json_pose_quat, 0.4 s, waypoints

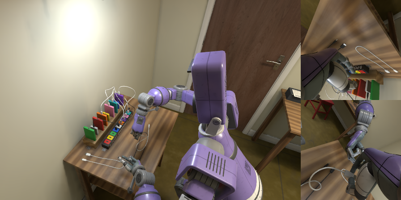R 447 -28 170, 26 5 -96, -31 95 -3, 4, tips 15 33 106, 18 60 109, 7 45 63, -10 43 56. L 458 119 127, 97 -24 -3, 17 58 80, 19, tips 15 -30 125, 24 -64 125, 6 -64 126, -10 -40 66. Base. Camera 176 589 1049, 24 -71 -66, -92 -38 8
{"right": {"position": [0.447, -0.028, 0.170], "rotation": [0.136, -0.157, 0.978, 0.004], "gripper": 0.004, "thumb": [0.015, 0.033, 0.106], "index": [0.018, 0.060, 0.109], "middle": [0.007, 0.045, 0.063], "ring": [-0.010, 0.043, 0.056]}, "left": {"position": [0.458, 0.119, 0.127], "rotation": [0.656, 0.394, 0.600, 0.234], "gripper": 0.019, "thumb": [0.015, -0.030, 0.125], "index": [0.024, -0.064, 0.125], "middle": [0.006, -0.064, 0.126], "ring": [-0.010, -0.040, 0.066]}, "base": [0.000, 0.000, 0.000]}

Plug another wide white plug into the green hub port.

{"right": {"position": [0.509, -0.025, 0.127], "rotation": [0.037, -0.149, 0.979, -0.138], "gripper": 0.000, "thumb": [0.017, 0.047, 0.097], "index": [0.022, 0.045, 0.099]}, "left": {"position": [0.459, 0.035, 0.118], "rotation": [0.733, 0.485, 0.396, 0.265], "gripper": 0.020, "thumb": [0.015, -0.029, 0.125]}}
